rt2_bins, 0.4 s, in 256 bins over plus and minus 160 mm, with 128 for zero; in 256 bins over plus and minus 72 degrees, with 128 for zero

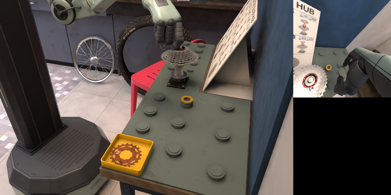R 681 29 180, 3 -1 -100, 81 -58 3, 25, tips 23 26 129, 22 86 130, 8 54 76, -13 51 68. Camera 1033 -659 530, -44 69 -57, 85 52 -3

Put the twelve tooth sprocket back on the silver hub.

0 127 188 121 128 128 131 234 128 128 128 128 128 128 128 128 128 128 128 128
